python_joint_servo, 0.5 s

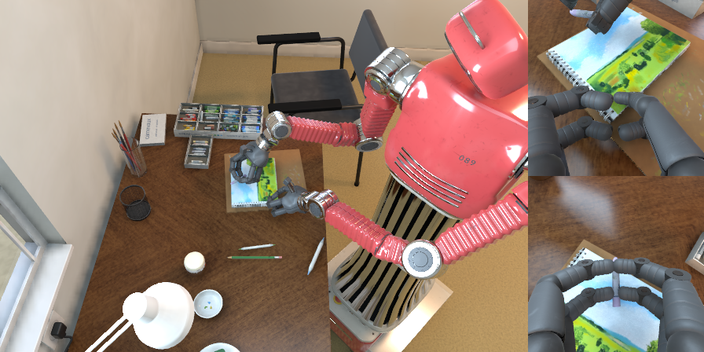R joints -14 5 40 122 30 -71 63, 373 -497 815, 67 -13 -74, -12 -99 7, 0, tips 18 -8 131, 18 4 131, -18 10 131, -18 -10 131. L joints 48 -14 -98 69 -142 28 -78, 313 -374 779, 8 -79 -61, -99 -11 0, 0, tips 0 4 146, 18 -12 108, -18 -11 109, -18 11 108. Torso joints 474. Camera 901 208 1992, -41 -44 -80, -74 67 1
right.servo_j([-0.248, 0.087, 0.694, 2.124, 0.531, -1.244, 1.106])
right.gripper.move(0.000)
right.move_thumb(0.018, -0.008, 0.131)
right.move_index(0.018, 0.004, 0.131)
right.move_middle(-0.018, 0.010, 0.131)
right.move_ring(-0.018, -0.010, 0.131)
left.servo_j([0.837, -0.239, -1.708, 1.202, -2.476, 0.482, -1.356])
left.gripper.move(0.000)
left.move_thumb(0.000, 0.004, 0.146)
left.move_index(0.018, -0.012, 0.108)
left.move_middle(-0.018, -0.011, 0.109)
left.move_ring(-0.018, 0.011, 0.108)
torso.move(0.474)

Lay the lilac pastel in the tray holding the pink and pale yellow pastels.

right.servo_j([-0.094, 0.216, 0.720, 2.081, 0.207, -1.468, 1.279])
right.move_thumb(0.018, -0.006, 0.129)
right.move_index(0.018, 0.001, 0.129)
right.move_middle(-0.018, 0.007, 0.129)
right.move_ring(-0.018, -0.007, 0.129)
left.servo_j([0.835, -0.241, -1.712, 1.196, -2.473, 0.483, -1.356])
left.gripper.move(0.009)
left.move_thumb(-0.002, 0.013, 0.148)
left.move_index(0.018, -0.011, 0.108)
left.move_middle(-0.018, -0.012, 0.109)
left.move_ring(-0.018, 0.012, 0.109)
